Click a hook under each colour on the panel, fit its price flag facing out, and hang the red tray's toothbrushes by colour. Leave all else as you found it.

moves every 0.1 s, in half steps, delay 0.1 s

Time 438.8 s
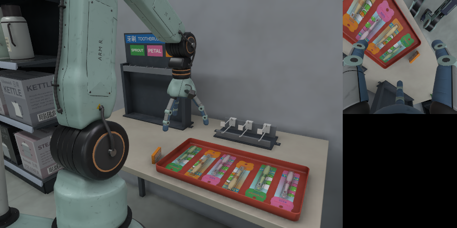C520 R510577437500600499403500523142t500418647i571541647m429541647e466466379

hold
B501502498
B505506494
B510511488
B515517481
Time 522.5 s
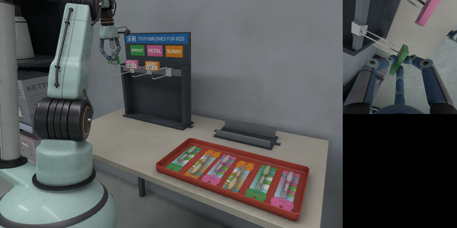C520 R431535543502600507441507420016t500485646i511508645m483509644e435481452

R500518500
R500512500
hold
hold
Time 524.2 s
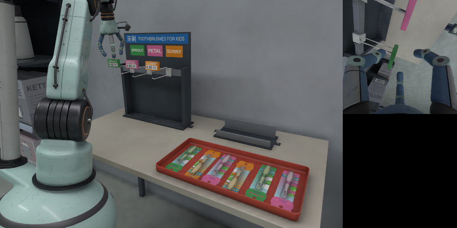C520 R435528535502600507428506431070t500457647i537522647m463522646e436476444

R549506409499568504500
R551518410499572504500
R549524418499570504500
R551532425499570504500
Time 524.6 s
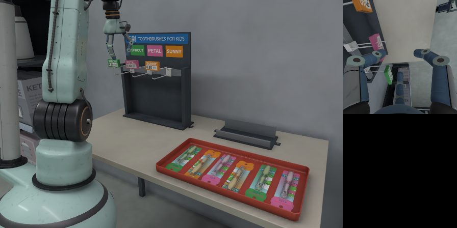C520 R445529515502600506403503476070t500457646i537522647m463522646e439468424

R553540429499570504500
R553546432497572503500
R552550436497572503500
R553554443497570503500
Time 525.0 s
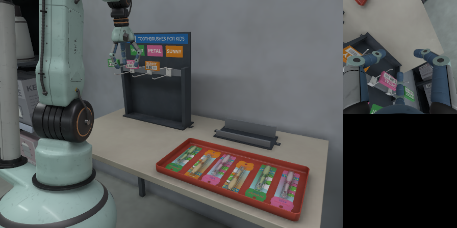C520 R456537499501600505404500529070t500457646i537522647m463522646e438465411

R556558443499572504500
R556560446500572503500
R556564448499572501500m499500500
R555564453499570501500
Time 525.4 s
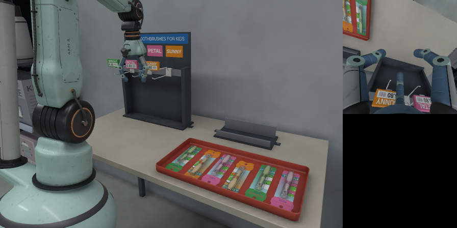C520 R468550486500600504434497575070t500457646i537522647m463522646e436464406

R556566454499570501500
R558568456499572501500
R559570457499572501500
R561570455499572501500
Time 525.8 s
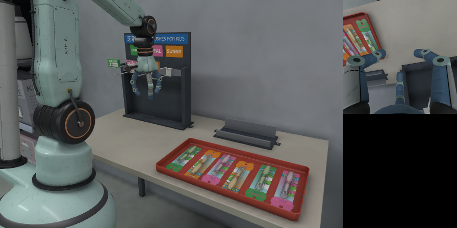C520 R480565476500600503481497598070t500457646i537522647m463522646e436464409

R559568457497570500500
R561568458497570500500
R561570458499570501500
R561570458500570500500
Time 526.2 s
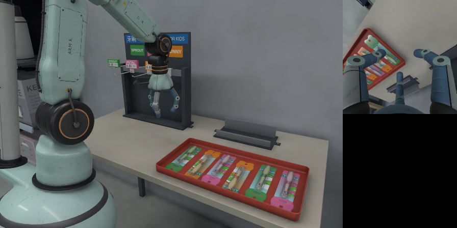C520 R493580466500600501536499593070t500457646i537522647m463522646e442466416

R562570460499570499500
R558566461499564499500
R551558466499556499500
R537542475499542499500
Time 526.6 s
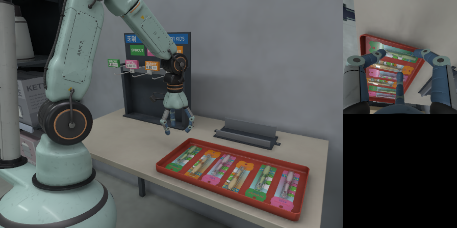C520 R507595457500600501577500563070t500457646i537522647m463522646e454471424

R523528484499526499500
R512514492500512500500
R504504498500504500500
hold
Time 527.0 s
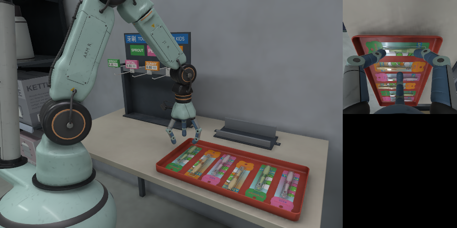C520 R512602453500600500590500544070t500457646i537522647m463522646e461474426

hold
R499506501t500505500i496497500m504498500
R499518501
R497532500t500505500i496497500m504498500
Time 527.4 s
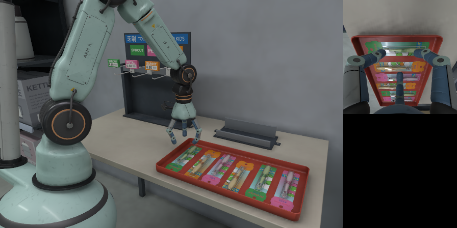C520 R512603453500600500590500544069t500458646i537521647m463521646e461474427

R497542500500498500500t500505500i495497500m504498500
R499546499t500505500i495498500m504498500
R499544499t500505500i495498500m504497500
R497538500t500505500i495497500m504497500
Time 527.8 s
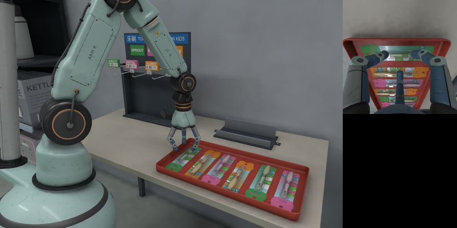C520 R512611453500600500589500545057t500464646i531518647m468519646e466478430

R499532501t500505500i495497500m504497500
R500522500t500505500i495497500m504498500
R501514499t500505500i495497500m504498500
R500506500t500505500i495497500m504498500
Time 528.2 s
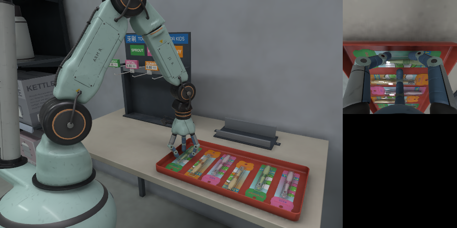C520 R512618453500600500589500545045t500471646i525515647m472516646e471481433

Rt500505500i495497500m504498500
Rt500505500i495497500m504498500
Rt500505500i495497500m504498500
Rt500505500i495497500m504498500
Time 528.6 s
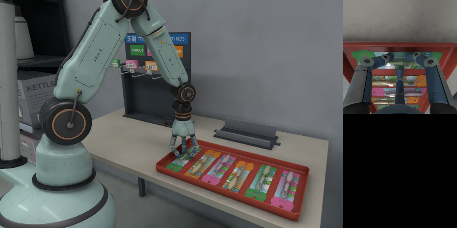C520 R512619453500600500589500545033t500477646i520511647m477513646e471481433

Rt500505500i495497500m504498500
Rt500505500i495497500m499500500
Rt500505500i499500500m499500500
Rt500505500
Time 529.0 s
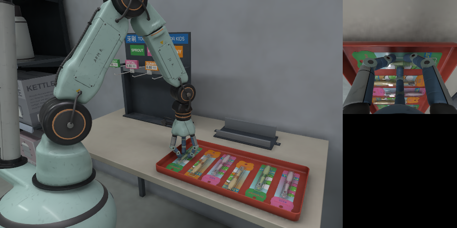C520 R512619453500600500589500545024t500482647i515508647m479512647e471481433

Rt500501500i497499499m502499500
Rt500503498i493496497m507496497
Ri492495497m508495497
Rt500504498m508495497
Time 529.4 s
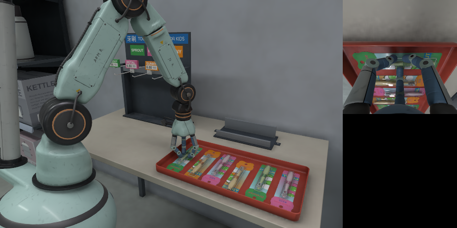C520 R512619453500600500589500545020t500485646i512506646m478513647e471481433

Ri495499498
Ri496501499m507496498
Ri496502499
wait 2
R500492500
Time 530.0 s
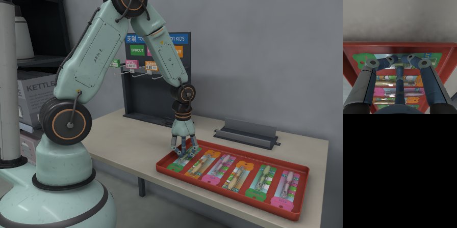C520 R512619453500600500589500545017t500487646i511505646m479512647e471481433

R500484500i496502499m506495497
R496470502499496499500
R490458507497490500500i496498498m507496497
R475452518494478500500
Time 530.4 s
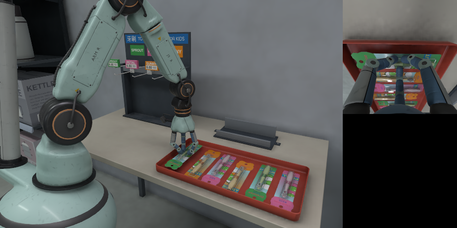C520 R511614453500600499588500547017t500487646i510506646m478512647e469479432

R461448527489462498500
R446452537483448498500
R436456545479436497500
R432464546477432495500
